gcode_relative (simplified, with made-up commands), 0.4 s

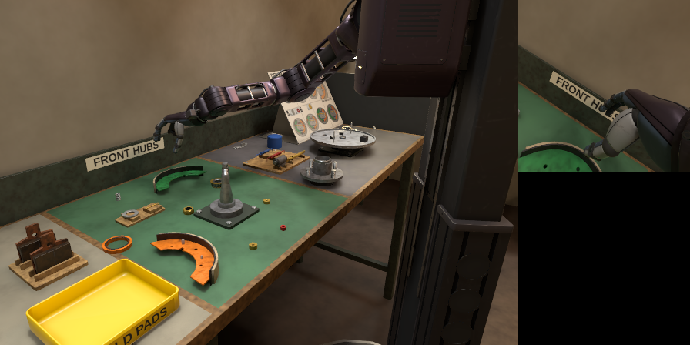R 610 -199 116, 40 8 -91, 84 -43 33, 60, tips 13 2 105, 20 74 105, 5 76 105, -8 34 56, -18 33 50. Base. Camera 239 764 412, 10 -93 -36, -99 -11 0

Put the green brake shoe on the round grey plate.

G91 G1 X2.5 Y-0.2 Z-15.5 A-1.6 B7.5 C0.0 S24.6
M100 (thumb) 0.0 14.2 0.2
M100 (index) 0.0 -15.2 0.0
M100 (middle) 0.0 -15.4 0.1
